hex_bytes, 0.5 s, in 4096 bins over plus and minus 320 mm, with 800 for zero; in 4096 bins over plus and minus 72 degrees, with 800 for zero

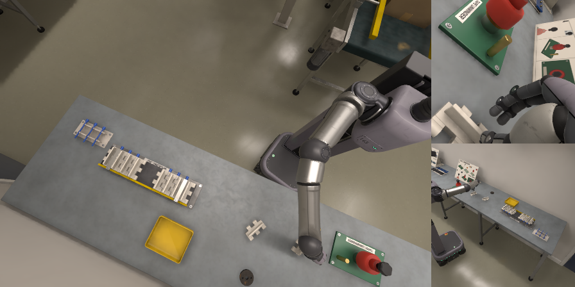R 421 843 -189, 0 100 0, 77 0 -63, 17, tips 13 25 104, 20 54 105, 5 54 105, -8 34 55. Base. Camera 912, 5 96 28, 100 -5 0

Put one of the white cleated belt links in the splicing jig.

8028008AC800800800CAF800800800800800800800800800800800800800800800
